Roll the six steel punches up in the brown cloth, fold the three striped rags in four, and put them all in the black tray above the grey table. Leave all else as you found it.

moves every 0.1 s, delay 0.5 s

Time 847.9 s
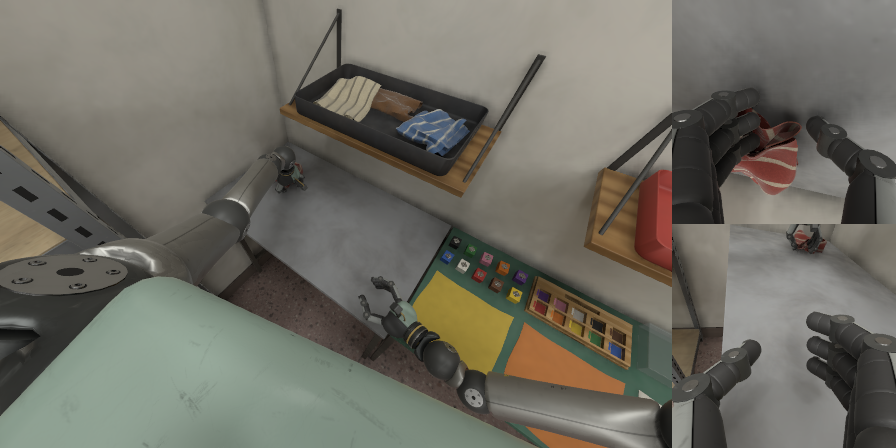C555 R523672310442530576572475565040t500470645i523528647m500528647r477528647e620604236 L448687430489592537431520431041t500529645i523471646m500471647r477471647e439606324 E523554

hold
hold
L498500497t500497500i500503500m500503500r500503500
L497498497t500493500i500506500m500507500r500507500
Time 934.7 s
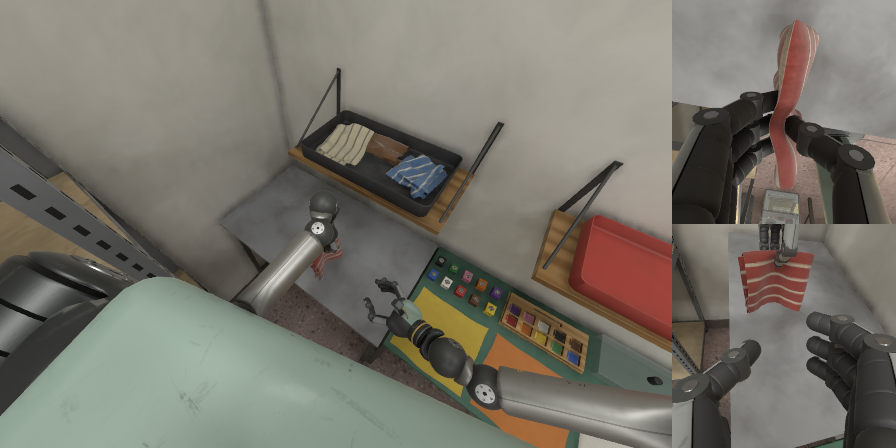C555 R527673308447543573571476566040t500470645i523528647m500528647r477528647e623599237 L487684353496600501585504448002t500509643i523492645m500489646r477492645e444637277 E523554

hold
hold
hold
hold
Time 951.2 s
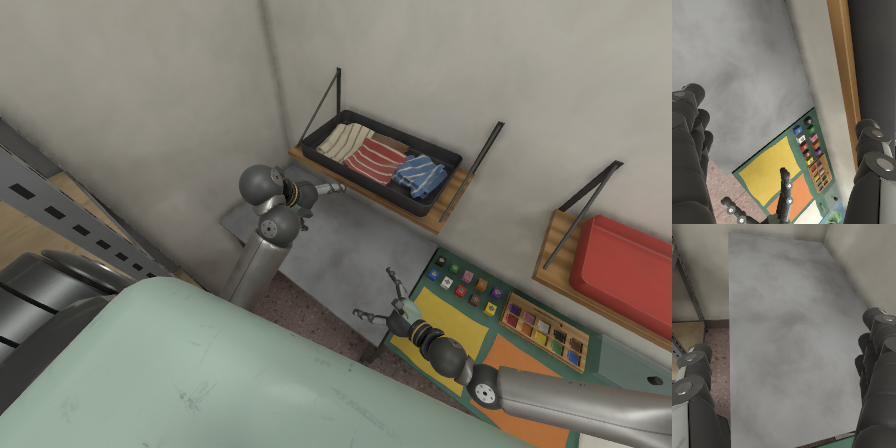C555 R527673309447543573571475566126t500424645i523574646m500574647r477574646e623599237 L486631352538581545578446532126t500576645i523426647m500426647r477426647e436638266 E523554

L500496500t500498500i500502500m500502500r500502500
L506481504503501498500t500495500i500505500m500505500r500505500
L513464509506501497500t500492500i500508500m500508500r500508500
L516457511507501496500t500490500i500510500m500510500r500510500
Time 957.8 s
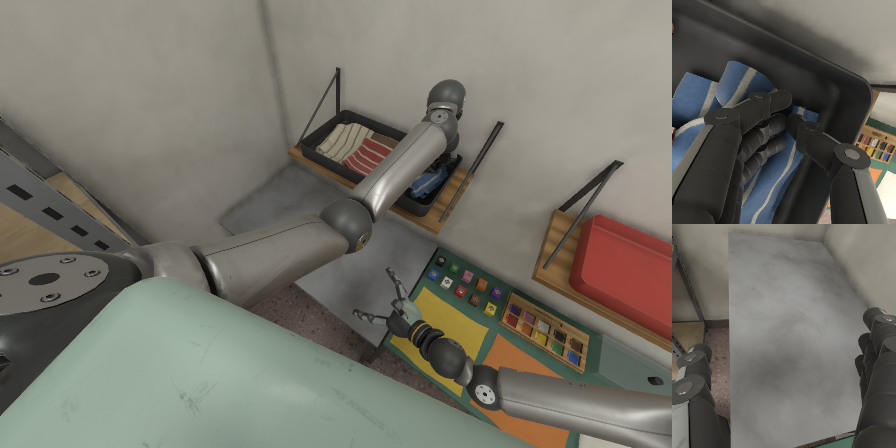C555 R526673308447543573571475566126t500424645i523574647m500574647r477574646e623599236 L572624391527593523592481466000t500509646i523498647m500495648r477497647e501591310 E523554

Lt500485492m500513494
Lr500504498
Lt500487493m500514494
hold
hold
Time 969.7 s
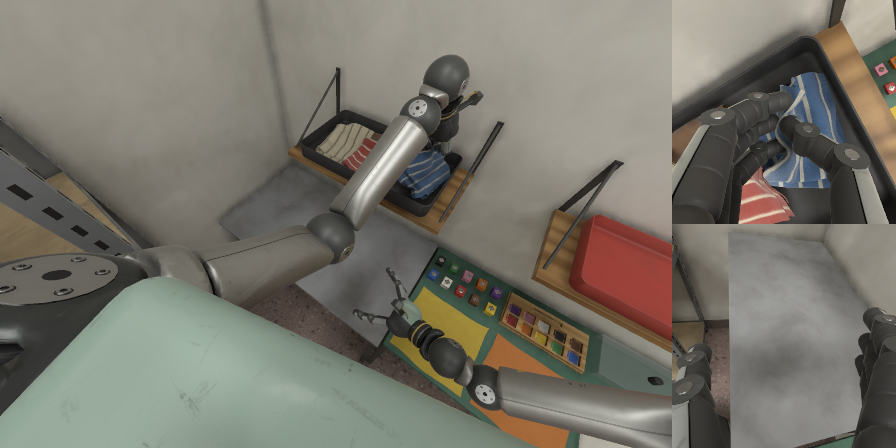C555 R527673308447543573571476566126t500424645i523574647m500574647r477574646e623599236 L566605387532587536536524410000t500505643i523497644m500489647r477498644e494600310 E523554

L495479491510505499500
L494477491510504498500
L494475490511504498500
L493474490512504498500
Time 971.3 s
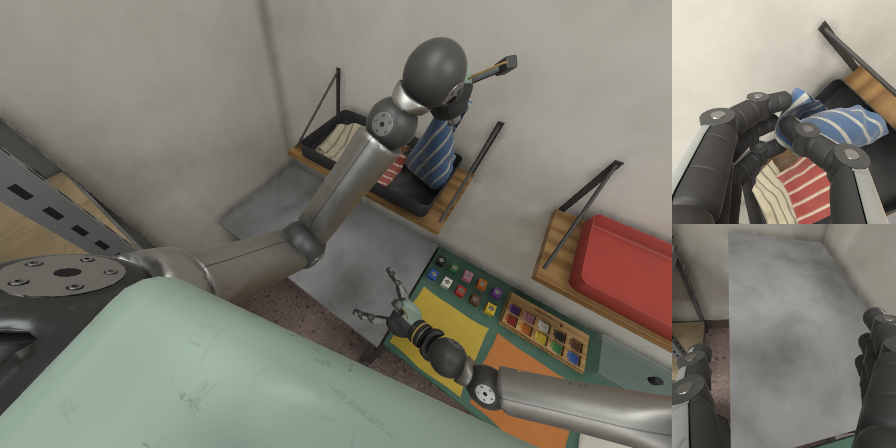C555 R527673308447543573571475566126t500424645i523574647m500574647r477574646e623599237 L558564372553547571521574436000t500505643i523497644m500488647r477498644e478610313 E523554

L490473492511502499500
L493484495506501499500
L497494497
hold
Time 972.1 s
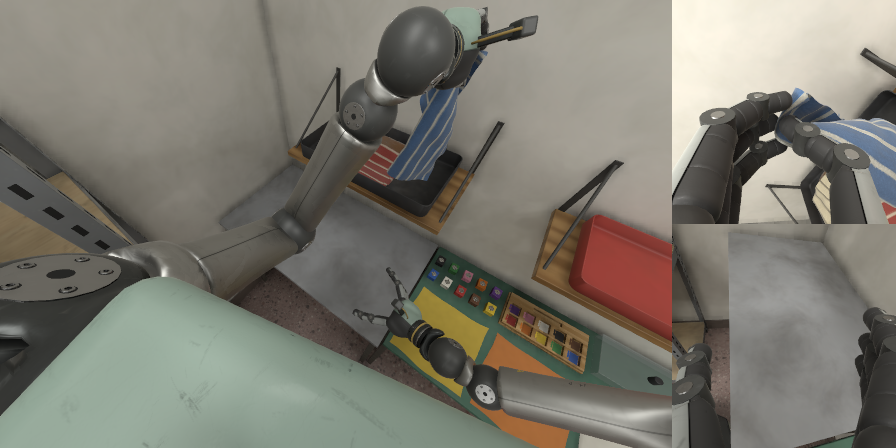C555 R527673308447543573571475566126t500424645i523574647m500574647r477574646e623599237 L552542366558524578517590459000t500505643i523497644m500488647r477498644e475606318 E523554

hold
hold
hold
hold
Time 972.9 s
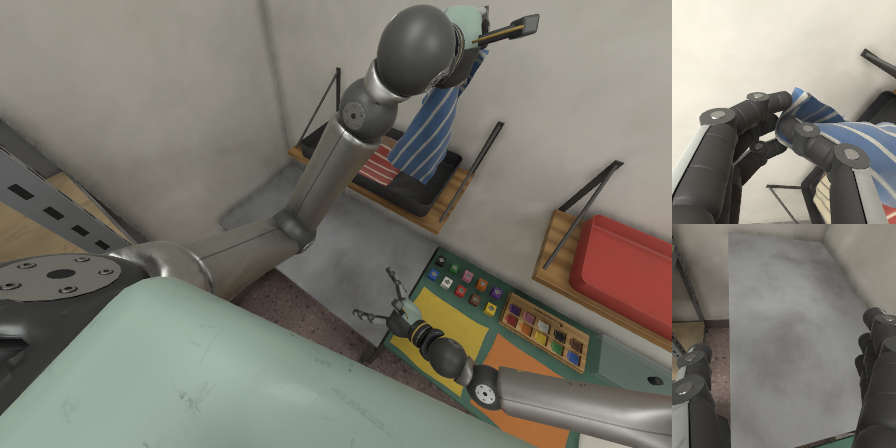C555 R527673308447543573571475566126t500424645i523574647m500574647r477574646e623599237 L552542366558524578517590459000t500505643i523497644m500488647r477498644e475606318 E523554

hold
hold
hold
hold
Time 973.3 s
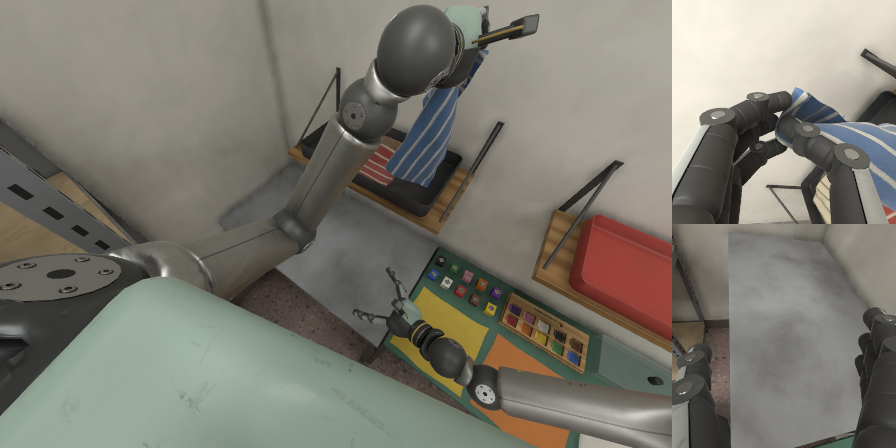C555 R527673308447543573571475566126t500424645i523574647m500574647r477574646e623599237 L552542366558524578517590459000t500505643i523497644m500488647r477498644e475606318 E523554

hold
hold
hold
hold
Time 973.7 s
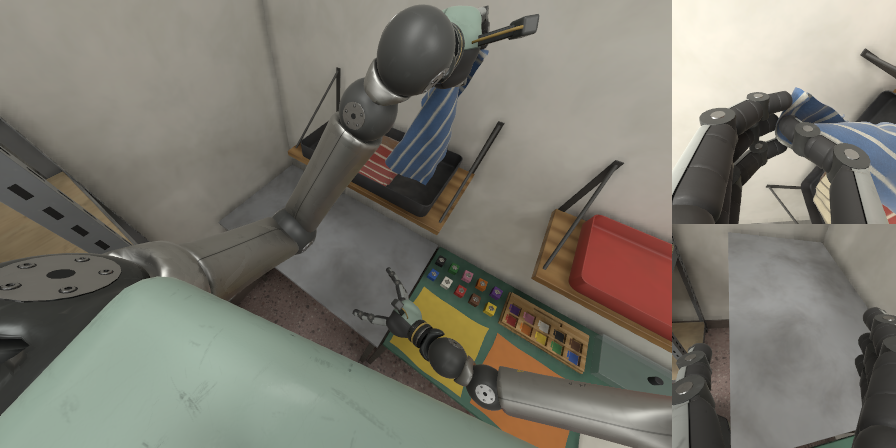C555 R527673308447543573571475566126t500424645i523574647m500574647r477574646e623599237 L552542366558524578517590459000t500505643i523497644m500488647r477498644e475606318 E523554

hold
hold
hold
hold
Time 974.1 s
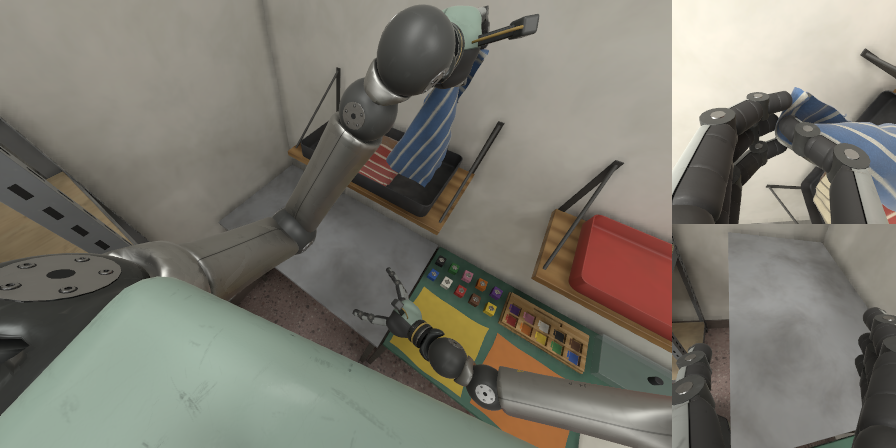C555 R527673308447543573571475566126t500424645i523574647m500574647r477574646e623599237 L552542366558524578517590459000t500505643i523497644m500488647r477498644e475606318 E523554

hold
hold
hold
hold
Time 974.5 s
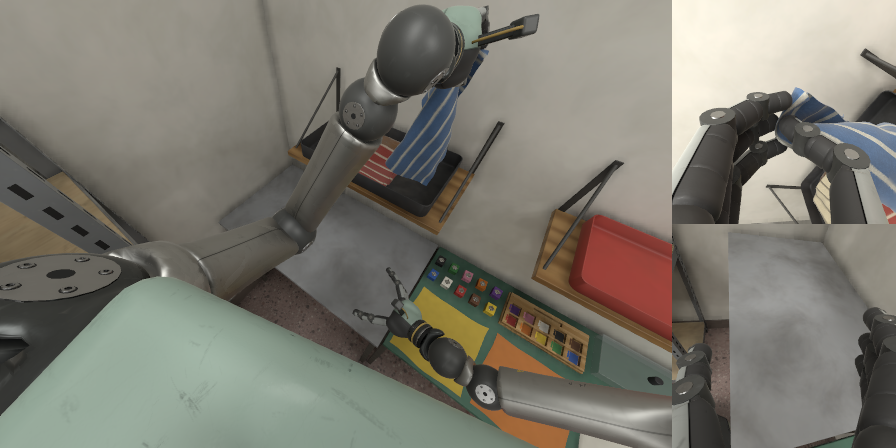C555 R527673308447543573571475566126t500424645i523574647m500574647r477574646e623599237 L552542366558524578517590459000t500505643i523497644m500488647r477498644e475606318 E523554

hold
hold
hold
hold
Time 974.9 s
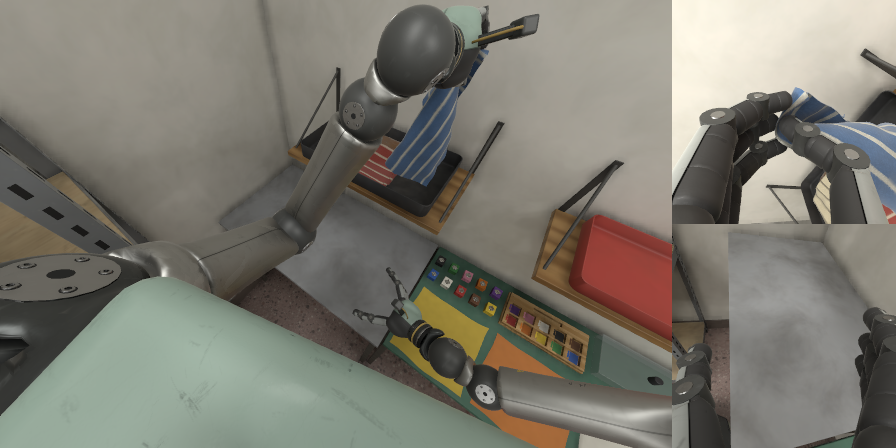C555 R527673308447543573571475566126t500424645i523574647m500574647r477574646e623599237 L552542366558524578517590459000t500505643i523497644m500488647r477498644e475606318 E523554

hold
hold
hold
hold
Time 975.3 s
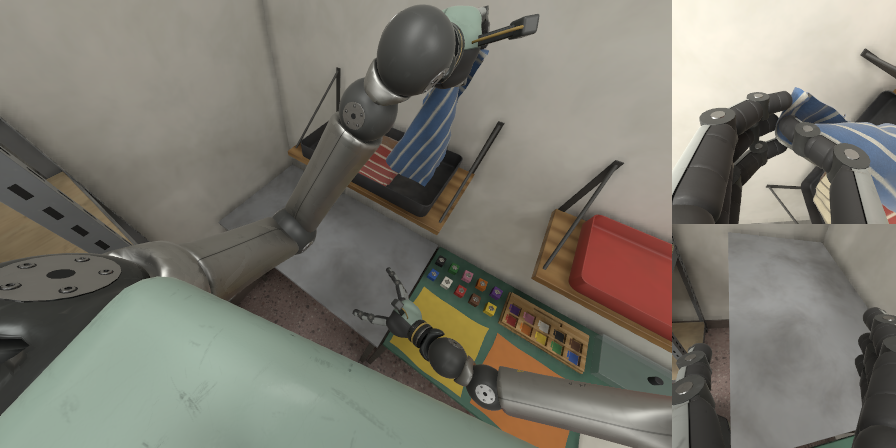C555 R527673308447543573571475566126t500424645i523574647m500574647r477574646e623599237 L552542366558524578517590459000t500505643i523497644m500488647r477498644e475606318 E523554

hold
hold
hold
hold
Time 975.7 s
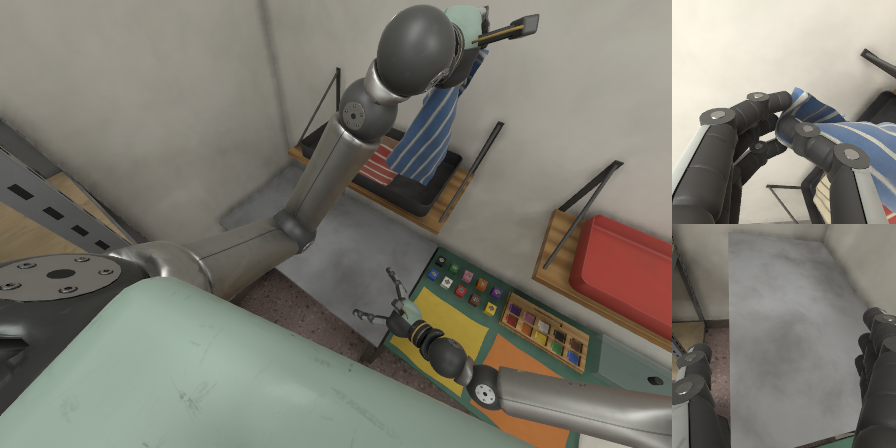C555 R527673308447543573571475566126t500424645i523574647m500574647r477574646e623599237 L552542366558524578517590459000t500505643i523497644m500488647r477498644e475606318 E523554

hold
Rt500503500i500497500m500497500r500496500 L490497491501501502500
Rt500507500i500493500m500493500r500493500 L483494483502501504500
Rt500510500i500490500m500491500r500490500 L480493480502501504500e511505490
Rt500510500i500490500m500490500r500490500 L480493480501501504500e513504489
Rt500509500i500490500m500490500r500490500 L480494480501501504500e512503490
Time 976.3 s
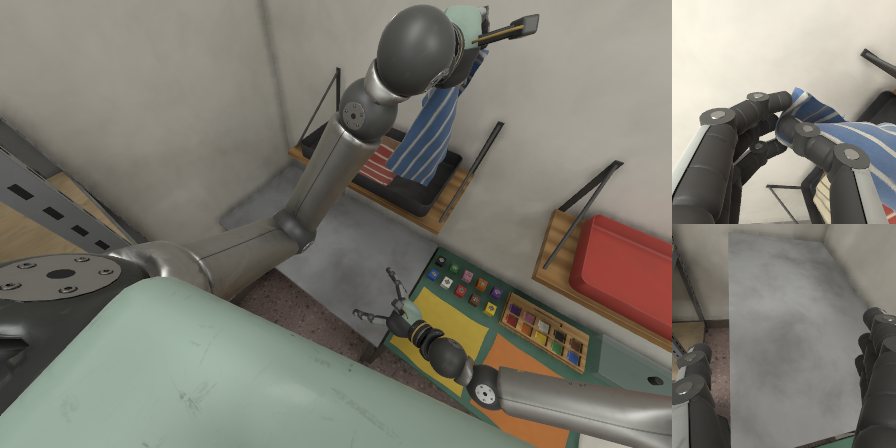C555 R527673308447543573571475566126t500424645i523574647m500574647r477574646e623599237 L552542366558524578517590459000t500505643i523497644m500488647r477498644e475606318 E523554

Rt500507500i500490500m500490500r500489500 L480495481501501504500e510502491
Rt500506499i500489500m500490499r500489500 L480503483500501505500e507505489
Rt500506499i500489500m500490500r500488500 L482512486499501506500e502510488
Rt500507499i500489500m500489500r500488500 L486521492498501506500e497515486
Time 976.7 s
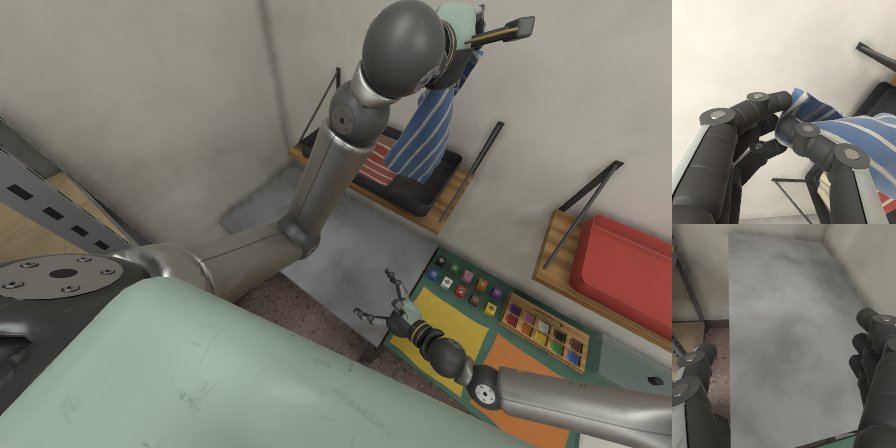C555 R527673308447543573571475566116t500432646i523565647m500566647r477565647e623599237 L546540360558525577512591461000t500505643i523497644m500488647r477498644e479608313 E523554

Rt500508500i500489500m500489500r500488500 L490527497497500505500e492518485
Rt500509500i500489500m500489500r500488500 L492530499497500505500e489518484
Rt500509500i500488500m500489500r500488500 L492531500497501505500e488518484
Rt500510500i500488500m500488500r500488500 L493531500496501505500e488517483
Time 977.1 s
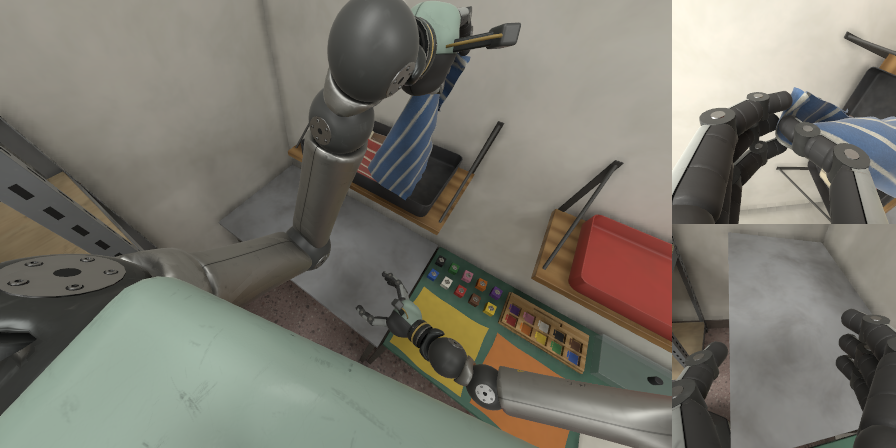C555 R527673308447543573571475566095t500441646i523553647m500554647r477553647e623599237 L538540352558529576505592462000t500505643i523497644m500488647r477498644e482611308 E523554

Rt500510500i500488500m500488500r500488500 L493530500496501505500e488516483
Rt500510500i500494500m500489500r500495500 L493530499496501505500e487515483
Rt500510500i500494500m500495500r500495500 L492531499497500505500e487515483
Rt500510500i500496500m500496500 L492530500497500505500e486514483
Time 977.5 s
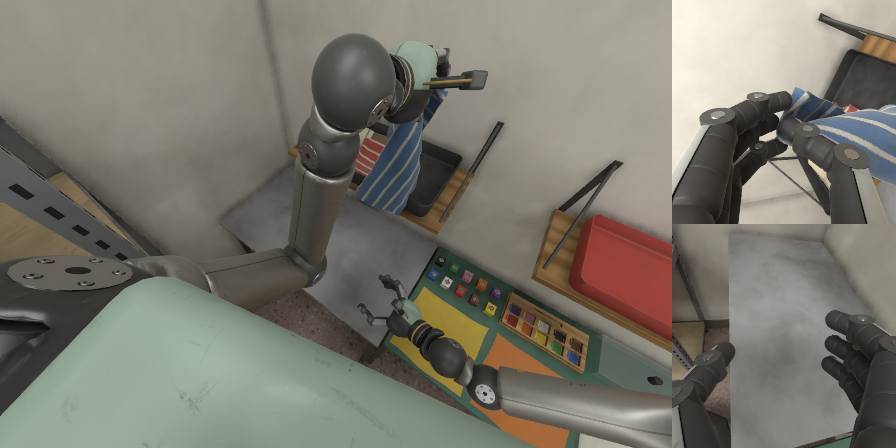C555 R527673308447543573571475566075t500449645i523540647m500541647r477539647e623599237 L534553351556536575497591458000t500505643i523497644m500488647r477498644e478619301 E523554

Rt500511500 L493528500497501504500e488512484
Rt500501500 L496517500498501502500e493507490
Rt500505499i500496499m500496499r500496499 L498505499499500501500
Ri500499500m500499500r500499500
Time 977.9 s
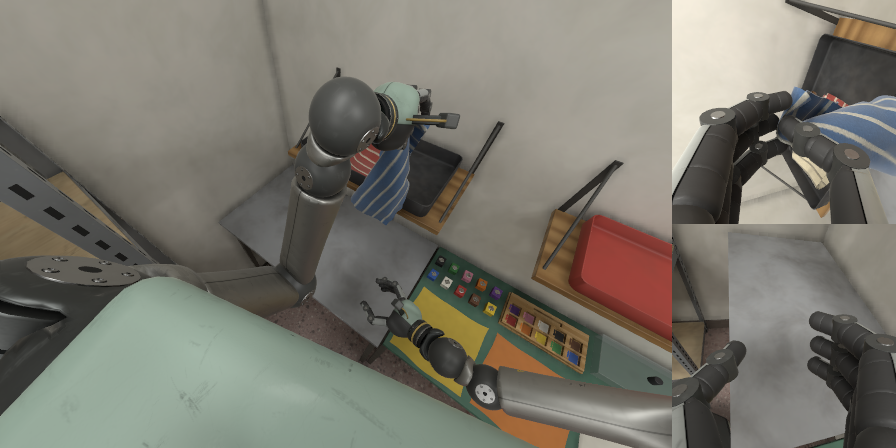C555 R527673308447543573571475566052t500459645i523529647m500528647r477528647e623599237 L531567351554545571489588453000t500505643i523497644m500488647r477498644e472626294 E523554

Rt500506500
Rt500501500
Rt500506499i500498499m500497499r500498499
Rt500502500i500501500m500501500r500501500
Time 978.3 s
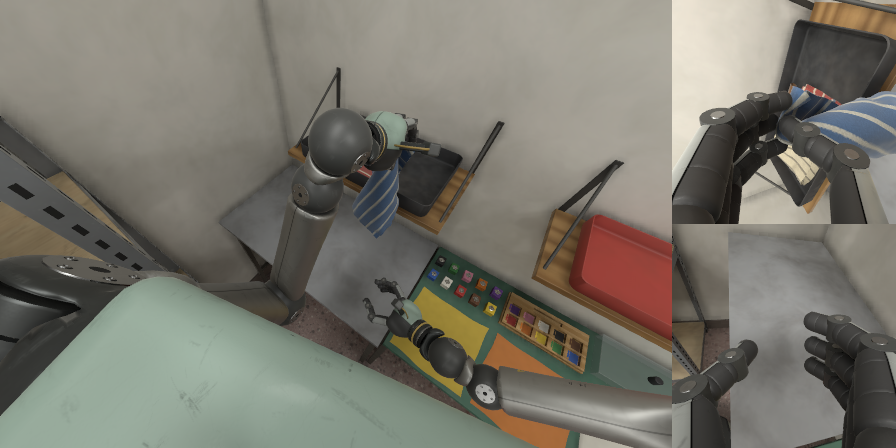C555 R527673309447543573571475566041t500467645i523525647m500526647r477525647e623599237 L530576352552550569485585450000t500505643i523497644m500488647r477498644e469629290 E523554

Rt500502500i500501500m500501500
hold
hold
hold
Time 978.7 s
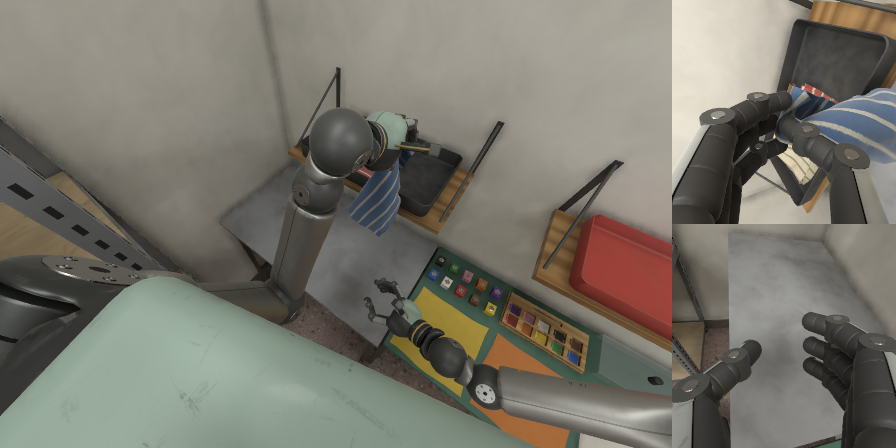C555 R527673309447543573571475566036t500471645i523524647m500525647r477524647e623599237 L530576351552550569485585450000t500505643i523497644m500488647r477498644e469629290 E523554

hold
hold
hold
hold
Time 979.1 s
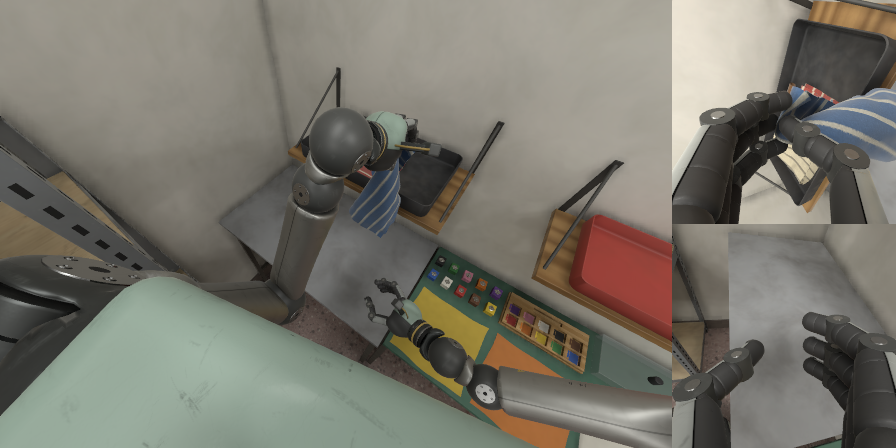C555 R527673309447543573571475566034t500473645i523525647m500525647r477525647e623599237 L530576351552550569485585450000t500505643i523497644m500488647r477498644e469629290 E523554

hold
hold
hold
hold
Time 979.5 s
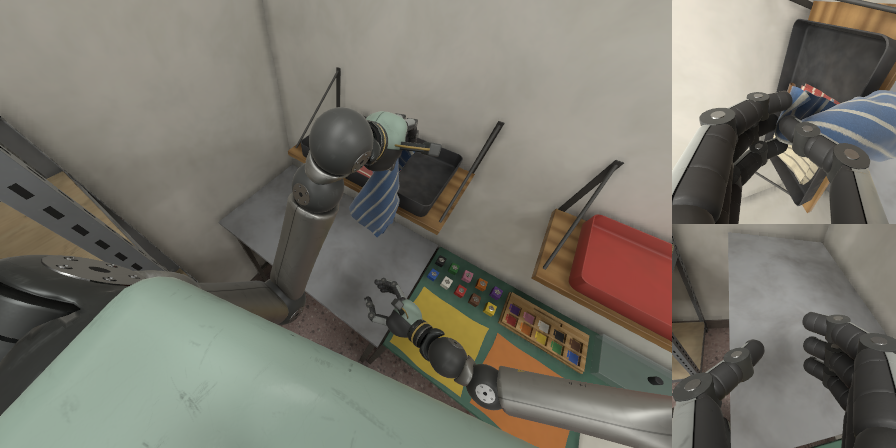C555 R527673309447543573571475566034t500473645i523525647m500525647r477525647e623599237 L530576351552550569485585450000t500505643i523497644m500488647r477498644e469629290 E523554

hold
hold
hold
hold
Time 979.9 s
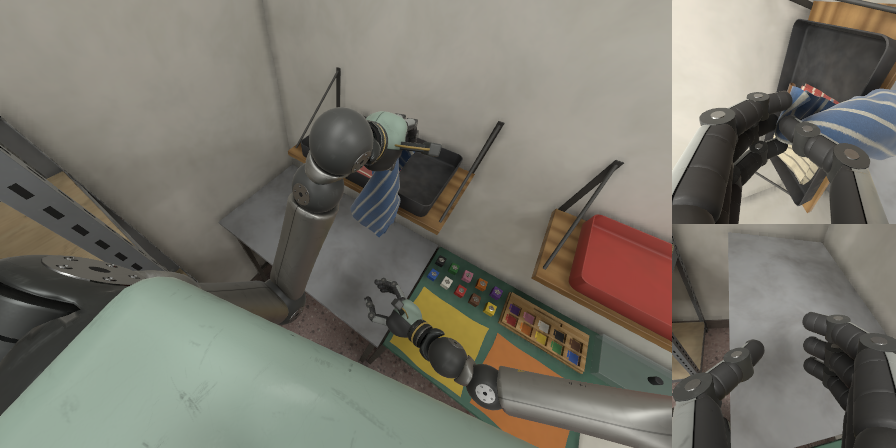C555 R527673309447543573571475566034t500473645i523525647m500525647r477525647e623599237 L530576351552550569485585450000t500505643i523497644m500488647r477498644e469629290 E523554

hold
hold
hold
hold
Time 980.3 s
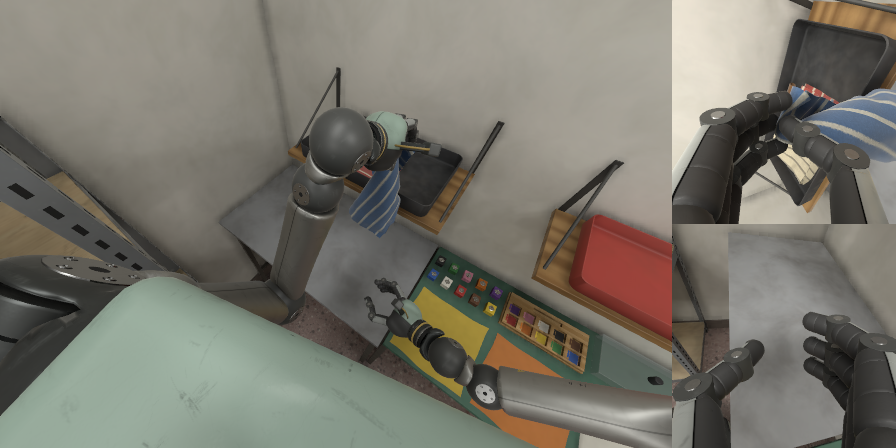C555 R527673309447543573571475566034t500473645i523525647m500525647r477525647e623599237 L530576351552550569485585450000t500505643i523497644m500488647r477498644e469629290 E523554

hold
hold
hold
L498501499
L495510497499501502500
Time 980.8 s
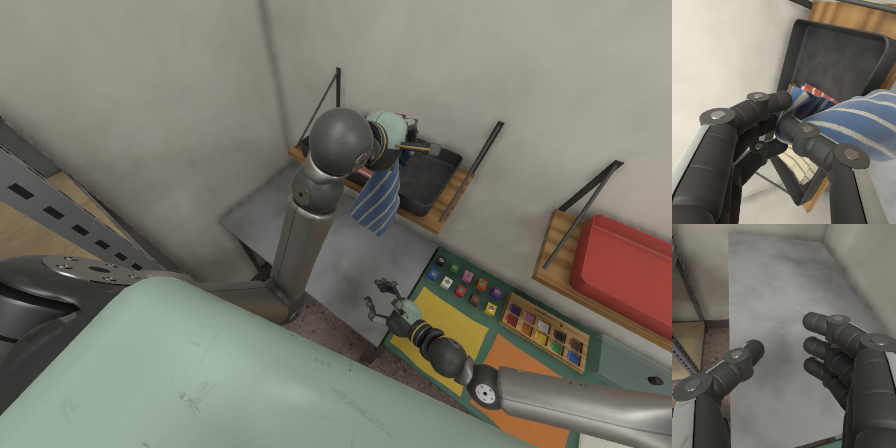C555 R527673309447543573571475566034t500473645i523525647m500525647r477525647e623599237 L530576351552550569485585450000t500505643i523497644m500488647r477498644e469629290 E523554

L492520495498502504500
L491524494497502505500
L490524495496501506500
L490524496496501506500
L490524496497502505500m500510497
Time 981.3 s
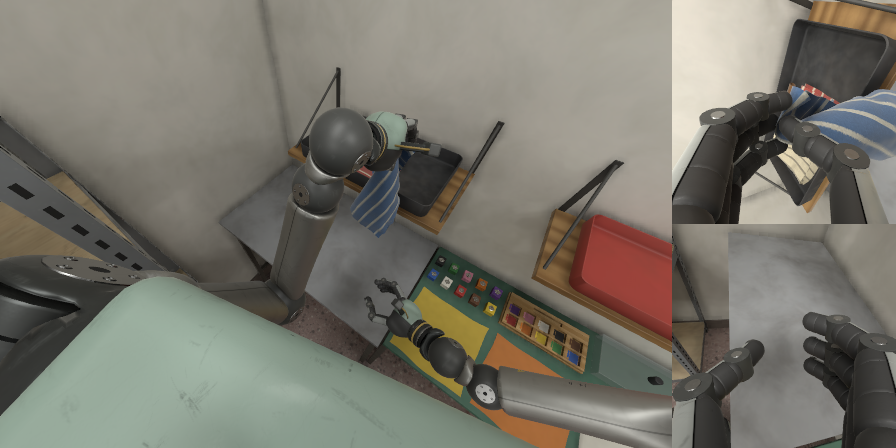C555 R527673308447543573571475566034t500473645i523525647m500525647r477525647e623599237 L529577351552550569484585450000t500505643i523497644m500488647r477498644e468630288 E523554

L489524497497502505500
L488523497497501504500
L487523498497501504500
L486522499497501504500
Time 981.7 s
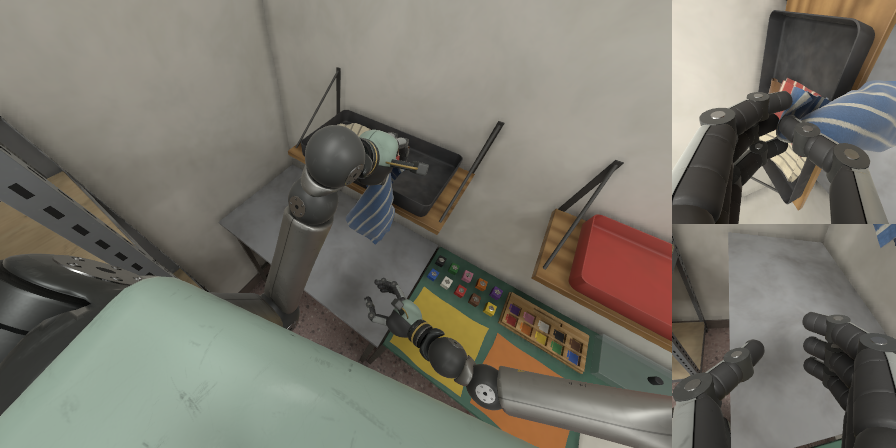C555 R527673309447543573571475566034t500473645i523525647m500525647r477525647e623599237 L526588349549558565476581446000t500505643i523497644m500488647r477498644e465633281 E523554

L486522500497501504500
L486523500497501504500
L486522500497501504500
L486522500497501504500
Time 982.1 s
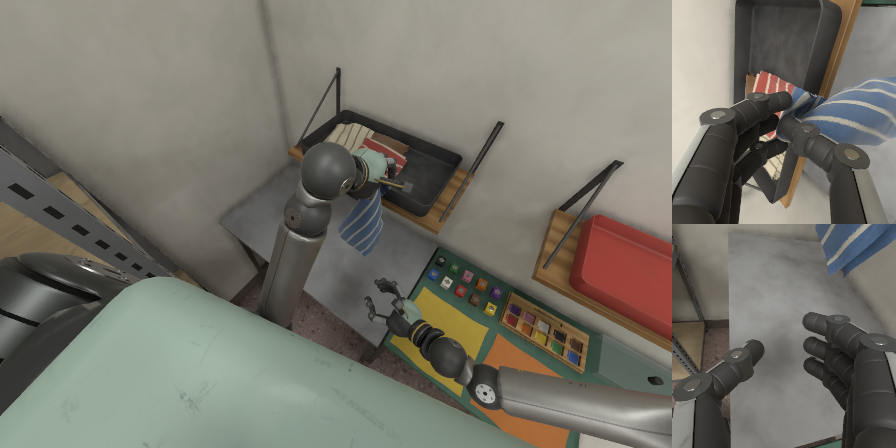C555 R527673309447543573571475566034t500473645i523525647m500525647r477525647e623599237 L521599348546564561469576443000t500505643i523497644m500489647r477498644e461636272 E523554

L486521500497501504500
L486520500497500504500
L487517500497500503500
L486516500497501504500
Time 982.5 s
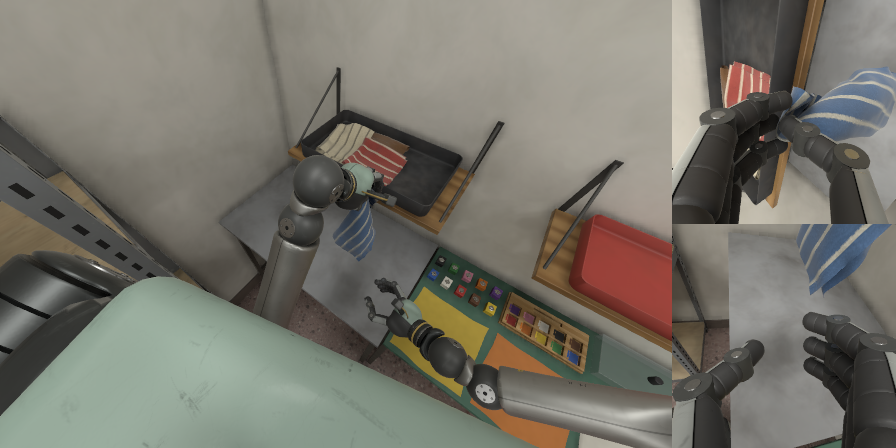C555 R527673309447543573571475566034t500473645i523525647m500525647r477525647e623599237 L516609349543570557464572440000t500505643i523497644m500489647r477498644e460637264 E523554

L486516500497501504500
L486517500497500504500
L486516500497500504500
L486515501498501504500
